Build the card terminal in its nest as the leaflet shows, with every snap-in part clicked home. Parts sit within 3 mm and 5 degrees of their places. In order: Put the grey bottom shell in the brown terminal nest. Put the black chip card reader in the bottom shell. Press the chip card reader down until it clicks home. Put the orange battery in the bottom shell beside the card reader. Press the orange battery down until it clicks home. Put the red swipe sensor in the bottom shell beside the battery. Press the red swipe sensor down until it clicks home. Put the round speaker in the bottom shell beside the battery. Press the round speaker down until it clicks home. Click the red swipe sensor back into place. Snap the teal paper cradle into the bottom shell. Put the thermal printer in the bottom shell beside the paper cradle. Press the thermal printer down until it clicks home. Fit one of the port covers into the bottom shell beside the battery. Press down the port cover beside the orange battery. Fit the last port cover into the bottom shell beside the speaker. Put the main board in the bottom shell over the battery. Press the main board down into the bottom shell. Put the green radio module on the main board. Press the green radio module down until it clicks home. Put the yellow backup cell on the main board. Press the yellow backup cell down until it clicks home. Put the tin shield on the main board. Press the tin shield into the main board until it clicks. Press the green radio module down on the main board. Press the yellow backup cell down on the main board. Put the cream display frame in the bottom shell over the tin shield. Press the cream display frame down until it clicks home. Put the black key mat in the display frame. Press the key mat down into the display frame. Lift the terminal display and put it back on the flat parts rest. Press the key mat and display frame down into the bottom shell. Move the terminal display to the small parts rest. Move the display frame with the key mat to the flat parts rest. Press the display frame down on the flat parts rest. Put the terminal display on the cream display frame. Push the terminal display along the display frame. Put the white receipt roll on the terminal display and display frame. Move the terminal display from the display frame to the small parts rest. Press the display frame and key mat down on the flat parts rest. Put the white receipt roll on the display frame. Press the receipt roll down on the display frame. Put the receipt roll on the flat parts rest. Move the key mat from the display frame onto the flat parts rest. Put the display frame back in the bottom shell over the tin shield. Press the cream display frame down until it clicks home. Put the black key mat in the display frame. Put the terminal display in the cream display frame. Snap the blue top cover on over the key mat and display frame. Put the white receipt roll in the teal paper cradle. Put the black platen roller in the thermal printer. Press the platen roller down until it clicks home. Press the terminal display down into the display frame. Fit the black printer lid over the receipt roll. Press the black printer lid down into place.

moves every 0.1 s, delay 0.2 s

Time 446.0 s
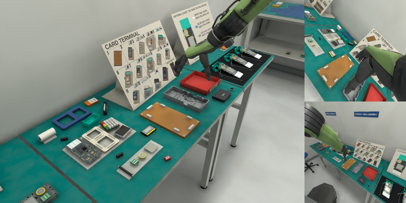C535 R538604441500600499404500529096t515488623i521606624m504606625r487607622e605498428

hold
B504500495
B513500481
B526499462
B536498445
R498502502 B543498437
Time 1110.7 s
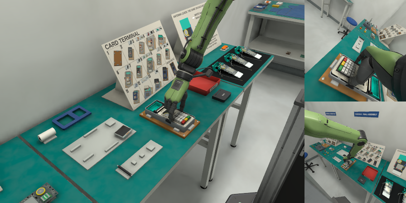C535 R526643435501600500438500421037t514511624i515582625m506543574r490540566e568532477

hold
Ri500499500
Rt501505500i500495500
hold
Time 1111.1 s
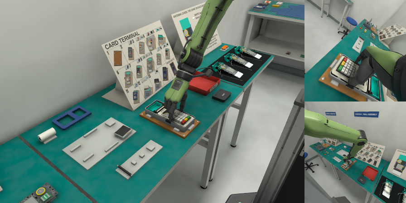C535 R526643435501600500438500421037t515511624i515582625m506543574r490540566e568532477

Rt501500500i500499500
Rt501507499i501491499m500500499r500500499
Rt501519497i502480497m500500497r500500497
Rt502529494i503470494
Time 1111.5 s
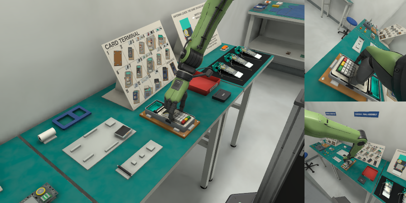C535 R526643435501600500438500421035t515513625i515582625m506543574r490540566e568532477

Rt502530493i503468493m500500497r500500497
Rm500500497r500500497
Rm500500497
Rm500500497r500501497
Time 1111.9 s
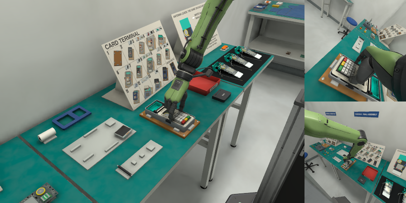C535 R526643435501600500438500421031t515516624i515581625m506543570r490540562e568532477

Rt503528493i504467492m500500497
Rt503528493m500500497r500501497
Rt502522496i503478496m500500497r500501497
Rt501522496i502479496m500500497
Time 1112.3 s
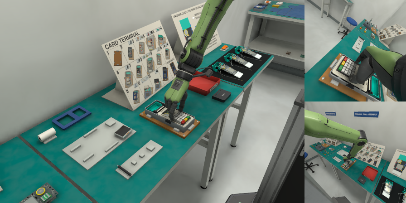C535 R526643435501600500438500421027t515517624i515576625m506543566r490541559e568532478

Rt501521496i502480496m500501498r500501498
Rt501519497i502482497r500502499
Rt501517497i502484497m500501499
Ri502485497
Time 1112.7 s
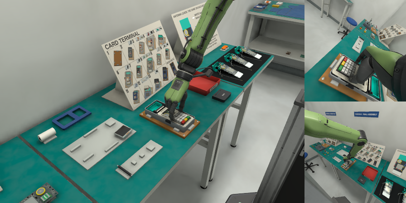C535 R526643435500600500438500421028t515517624i515576625m506544563r490542556e568532477

Ri502484497
Rt501520496i502482496
Rt501522496i502480496
Rt501523496i502479496
Rt502523495
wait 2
Rt502521496i503481496
Rt502520496
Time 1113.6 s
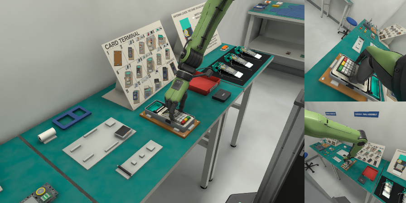C535 R526643435500600500438500421028t515517624i515576625m506545562r490544556e568532477

Rt501519497i502482497
hold
Rt501520496i502481496
Ri502482496
R501500501
R502500502
R502500502500499500500t502522495i502481496
R503500503i503479496
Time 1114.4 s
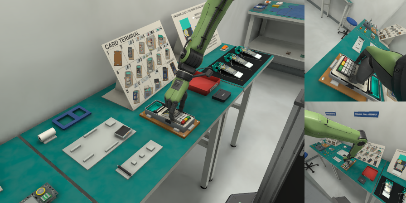C535 R527643435501600499438500421028t515517624i515576625m506545562r490544556e568532477

Rt502523495i503478495
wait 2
R502500502501501500500
R503499503502502499500
R503499503503503498500
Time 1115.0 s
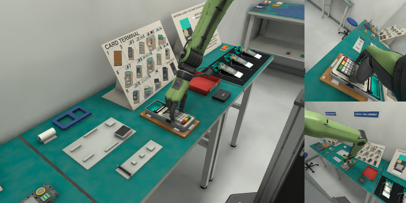C535 R527643436501600499439500421028t515518624i515577625m506545562r490544556e568532478

R504499503504503498500i502475495
Rt502523495i502473494
Rt503523494
Rt504522495
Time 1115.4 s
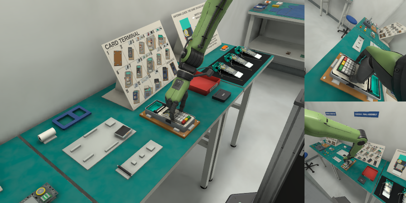C535 R527642436502600502437503423027t514519624i515578625m506545562r490544556e568531478

Rt504521495
Rt504520495i503474494
R502500503t504519496i503475495
hold
R502500503502502499500t504518496
R503500503503504498500
R503499503504504498500
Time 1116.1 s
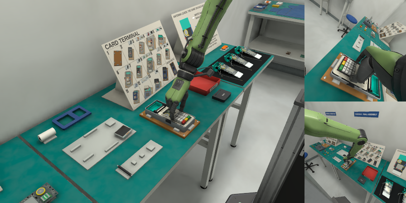C535 R528642436502600503437503423027t514520624i515579625m506545562r490544556e568531478

R504499503504504498500
Rt504520495i503473494
hold
Rt502514497i503475495
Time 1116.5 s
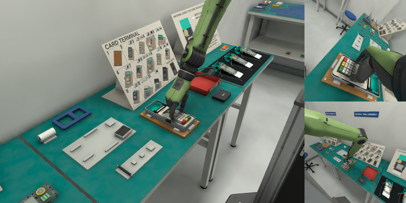C535 R528642435504600506433507426021t515525623i515578625m506545562r490544556e567530478

Rt501511498i502477496
Rt501509498i502480496
Rt501506499i502482497
Rt501502500i502485498
R503503505501501500500t501501500i501486498
R504502505
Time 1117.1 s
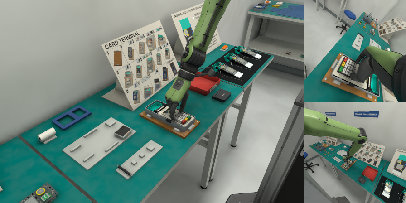C535 R528641435504600506433508426020t515526623i515579626m506545562r490544556e567529478

R504502505501502499500t501503500i501484498
R504502506502502499500t502506499i502480497
Rt502507499i502479497
Rt502505499i502480497
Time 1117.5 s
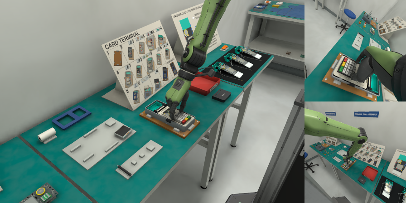C535 R528641435505600507432508427020t514527623i514580625m506545562r490544556e567529478

Rt502504499i502481497
Rt502503499i502482497
Rt502502500i502483498
Ri502482498
Rt502506498i502478496
R504502506t502507498i502477496
Ri502476496
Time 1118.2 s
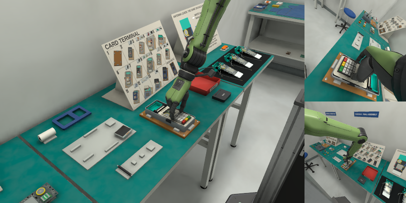C535 R528641436505600508431509428020t515528623i515580626m506545562r490544556e567529478

R505502507501501499500t502509498i502475495
Rt502510498i502474495
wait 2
Rt503508498i502475495
Rt503506498i502476496
Ri502477496
Rt503505499i502478497
Rt503507499i502476496
R505502508502501499500t503509498i502474495
hold
R506503509t503508498i502475495
R506503509502502499500t503507498
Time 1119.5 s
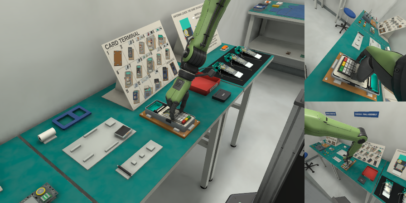C535 R528641436505600508431509428019t514528623i515581626m506545562r490544556e567529478

Rt503506499i503476496
R506502509t503507498i503473495
Rt503508498i503471495
Rt503510497i503469494
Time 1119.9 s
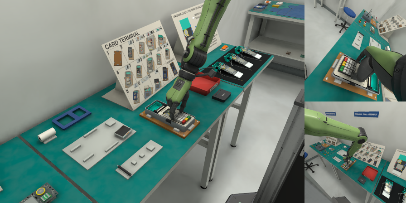C535 R529642436505600509431510428019t514529623i515582625m506545562r490544556e567529478

Rt503512497i503467493
Rt503512496
Ri503466492
R506503509i504467493
R507503510501500499500t504511497i504468493
Rt503513496
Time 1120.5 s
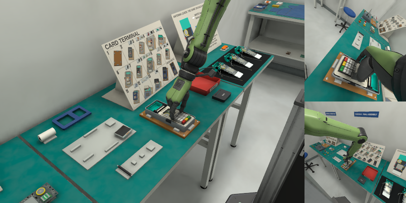C535 R529642436505600508431510428019t514530622i514582625m506545562r490544556e567529478

R508503511t502514496i503466493
Rt503515495i504464492
Rt503516495i505463492
Rt503517494i505460490
Rt503519493i504457489
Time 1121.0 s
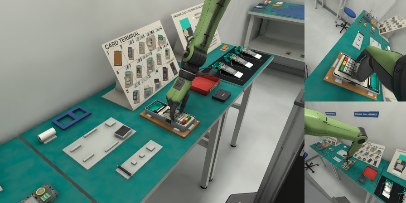C535 R529642436505600508431510428018t514531622i514584625m506545562r490544556e567529478

Rt503521492i504456487
hold
Rt502515495i503466494
R505503507500499500500t500505499i499488500
R503503506499497501500t499498500i498500500
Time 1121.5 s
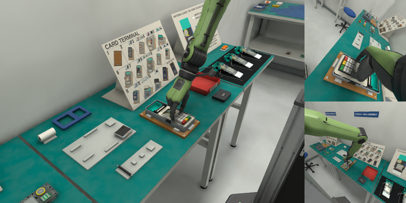C535 R529642436505600508431510428017t515532622i517585626m506545562r490544556e567529478

R501503505498496501500t499497500i499501500
R499503503497496501500t499495501i500501500
R497503500497496501500t499491502i500502500m500500501
R496503499497496502500t499477503i501504500m500499505r500498504
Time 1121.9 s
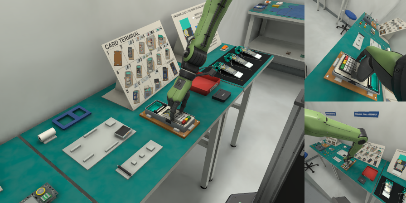C535 R529642437504600506434507425019t516533621i514589625m506545562r490544556e568530478

R495503498496496502500t499473503i501502500m500498507r500497506
R495503500496496502500t498471502i500498500m500498507r500497507
Rt499473501i500495500m500500506r500499505
Rt498474500i500494500m500501505r500500504
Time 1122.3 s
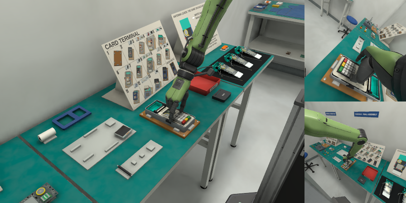C535 R527641434501600501438501421031t516521623i515591625m506543568r490541560e568530478

Rt499486499
Rt500507500
Rt501513501
Rt500511501
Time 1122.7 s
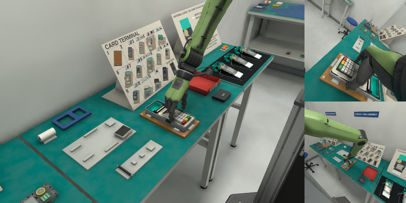C535 R527643436501600500439500421053t515496624i515585625m506544574r490540565e568532478

R500500498
R500500498r500500501
hold
hold
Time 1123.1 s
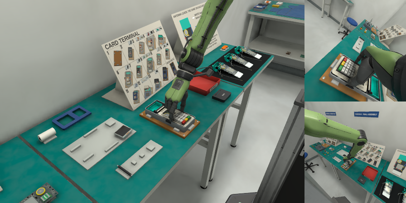C535 R527642435500600500439500421040t515508625i515585625m506544574r490541565e569532478

R500498499
R500493500e499494500
R500490500e500490500
R501490500e501490500
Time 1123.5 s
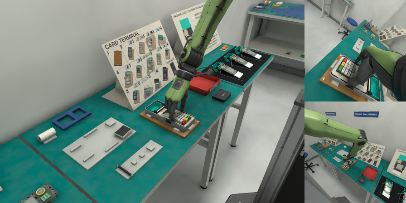C535 R527642435501600500439500421040t515509625i515585625m506544574r490541566e568532478

hold
hold
hold
hold
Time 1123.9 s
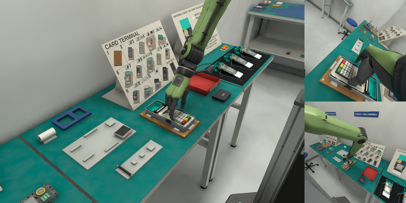C535 R527639435500600500439500421040t515509625i515585625m506544574r490541566e568528478

hold
hold
R500500500
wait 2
R500498499501503498500
R500496499502506496500
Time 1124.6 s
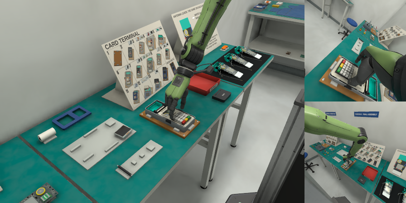C535 R527639435500600500439500421040t515509625i515585625m506544574r490541566e568528478

R500494498502510494500
R500493497503513493500t500501500i500499500
R501493497504516494500t500502500i500496500r500500499
R502494497504516495500t500501500i500499500r501500500
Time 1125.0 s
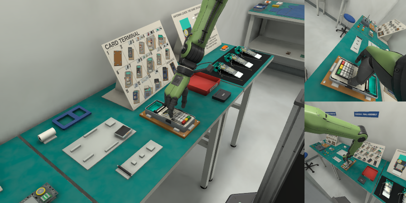C535 R527637434507600501431506428040t515509625i515585625m506544574r490541566e566526478

R503495497503517496500t500503500i500497500
R503496497503517497500t501500500i500502500
R503496498502517498500
R502496499502517499500t500498500
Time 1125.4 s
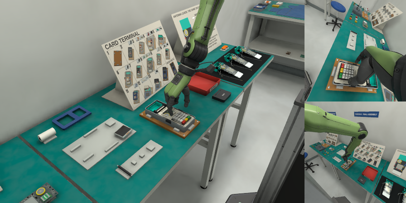C535 R528635433514599504417514447036t515511625i515582626m506544574r490541566e563522478

R502496499502517499500
R503496498502517500500
R504495499502517500500
R504495499501517501500
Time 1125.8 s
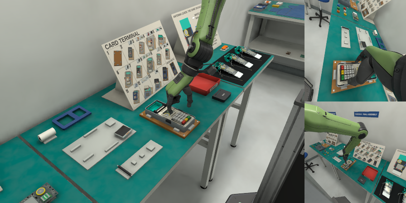C535 R529633431517599503406517469039t515510625i515584626m506544574r491541566e563522478

R503495500501517501500
R503495500501517501500
R504494501501517502500
R504494501501517502500
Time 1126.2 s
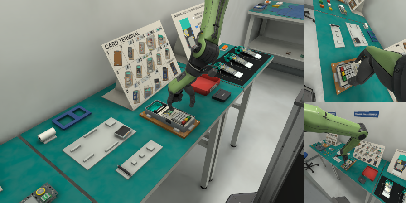C535 R530631431516599501402516493039t515510625i515584626m506544574r491541566e564523478

R504494501501517503500
R505494502502517503500
R505493503502517503500
R505493502501517503500
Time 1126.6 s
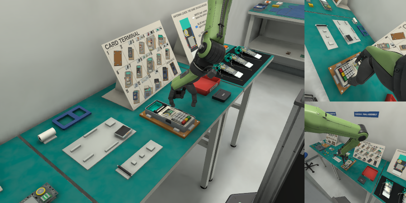C535 R531629431513599498402513518039t515509625i515584626m506544574r491541566e566524478

R505492502501516504500
R505492503502516504500
R505491504502517504500
R506491503502516504500
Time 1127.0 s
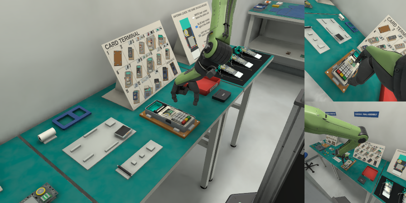C535 R532626432507600498409508541039t515509625i515584626m506544574r491541566e569527478

R505492503501513504500
R503494503501510503500
hold
hold
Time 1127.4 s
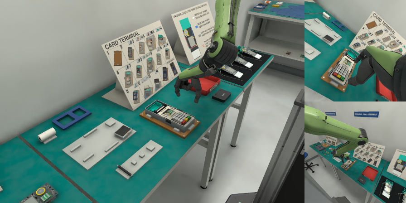C535 R533622433501600499420502559039t515509625i515584626m506544574r491541566e571529478

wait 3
R501500501
R501500502
hold
hold
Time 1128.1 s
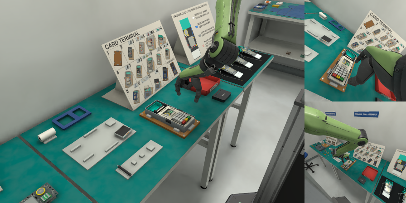C535 R533622434500600499421501562039t515509625i515584626m506544574r491541566e572530478

hold
R500502499
R500508499e501510500
R500517500e501518500
R501524500e502525499
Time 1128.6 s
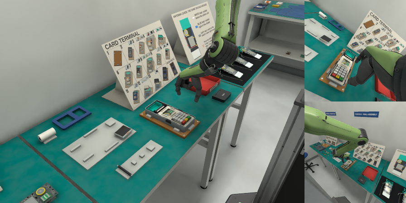C535 R533622434501600499421501562039t515509625i515584626m506544574r491541566e572530478

R501527500e504528499
R500526500e503527499
R500523500e500523500
R501517500e496518501
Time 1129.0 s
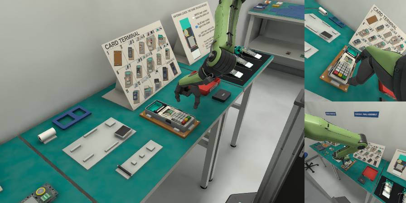C535 R533631434501600499421501562039t515509625i515584626m506544574r491541566e572539478

R501508500
hold
hold
hold
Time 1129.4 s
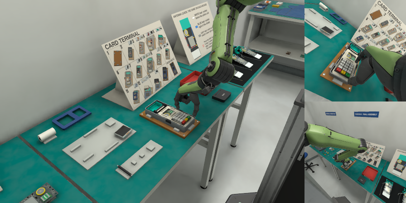C535 R533638434500600499421501561039t515509625i515584626m506544574r491541566e571546478

hold
R497504499t500501500i500498500
R495506498500501500500t500506500i500494500m500500499r499500498
Rt500502500i500498500m500500501r499500500
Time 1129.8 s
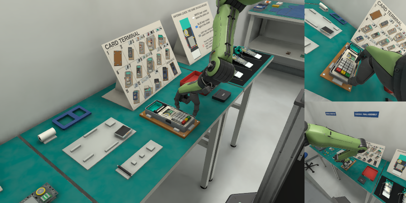C535 R533638434500600499421501561039t515509625i515584626m506544574r491541566e571545478

R499501499t500499500i500501500m500500501
Rt500498500r500500501
hold
hold
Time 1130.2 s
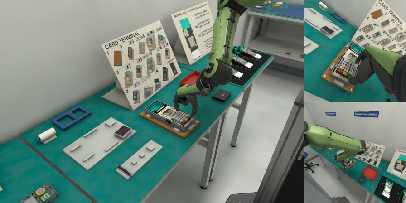C535 R532640433500600499422501562036t515511625i515582626m506544575r490541566e573548477

R500502500
R500504500e499504500
R500504500
hold
hold
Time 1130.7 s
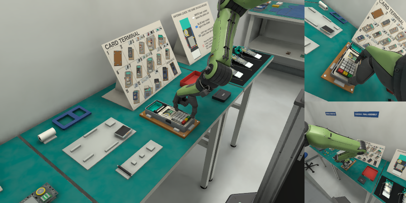C535 R532641434500600499422501562037t515511625i515582626m506544575r490541566e573549477

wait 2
R500501500
R500503500e499503500
R500504500
R500503500e499504500
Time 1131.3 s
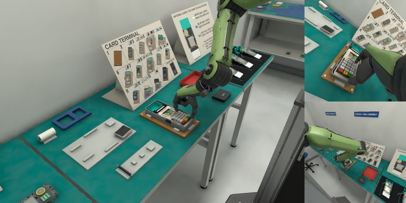C535 R532641434500600499422501562037t515511625i515582626m506544575r490541566e573549477

R500502500
hold
hold
Ri499502500
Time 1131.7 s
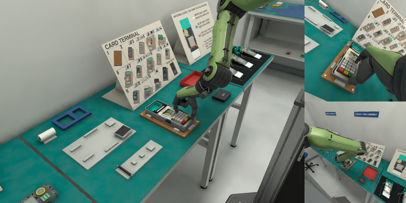C535 R532643434500600499422501562036t515511625i515582625m506544575r490541566e573551477

hold
hold
Ri500503500
hold
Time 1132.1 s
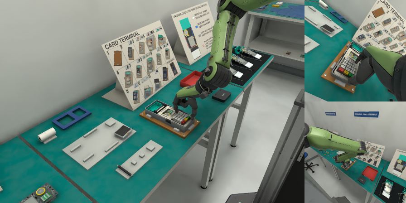C535 R532643434500600499422501562036t515511625i515581625m506544575r490541566e573551477

hold
Rt500504500i500496500
Ri500495500
Rt500504500
Rt500504500i500501500
hold
Rt500504500
